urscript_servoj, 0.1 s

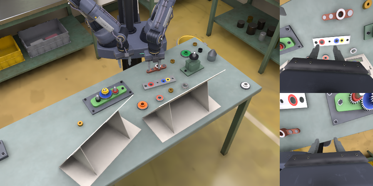R joints -9 34 27 129 -48 44 60, 302 -65 956, 0 0 -100, 26 -96 0, 50. L joints -22 29 -3 117 -26 44 43, 382 105 983, 0 0 -100, -6 100 0, 47. Torso joints 581. Base. Camera 1538 -75 2091, -66 5 -75, 11 99 -3
servoj([-0.1539, 0.5876, 0.4687, 2.2506, -0.8444, 0.7650, 1.0526]) # right
rq_move(139) # right
servoj([-0.3835, 0.4994, -0.0515, 2.0458, -0.4456, 0.7663, 0.7425]) # left
rq_move(146) # left
set_torso([0.581])
set_base([0.000, 0.000, 0.0000])

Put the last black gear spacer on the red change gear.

servoj([-0.1585, 0.5874, 0.4687, 2.2514, -0.8451, 0.7661, 1.0569]) # right
servoj([-0.3816, 0.4941, -0.0519, 2.0514, -0.4458, 0.7630, 0.7410]) # left
set_base([-0.023, 0.027, 0.0771])
